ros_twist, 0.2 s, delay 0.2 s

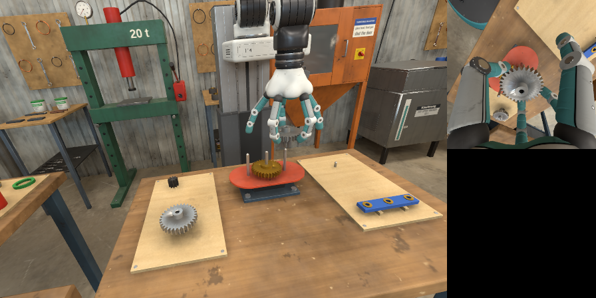R 558 -87 154, 0 0 -100, 96 -28 0, 73, tips 0 -44 146, 89 -29 145, 26 37 147, -26 36 147, -89 -29 145. Base. Camera 1002 -324 350, -89 15 -43, 21 97 -8

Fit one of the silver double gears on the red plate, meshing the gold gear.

twist: {linear: {x: -0.001, y: 0.007, z: -0.079}, angular: {x: 0.00, y: 0.00, z: 0.00}}
gripper: {position: 0.058}
thumb: {thumb_x: 0.000, thumb_y: 0.000, thumb_z: 0.000}
index: {index_x: 0.000, index_y: 0.000, index_z: 0.000}
middle: {middle_x: 0.000, middle_y: 0.000, middle_z: 0.000}
ring: {ring_x: 0.000, ring_y: 0.000, ring_z: 0.000}
little: {little_x: 0.000, little_y: 0.000, little_z: 0.000}
cmd_vel: {linear: {x: 0.000, y: 0.000}, angular: {z: 0.00}}
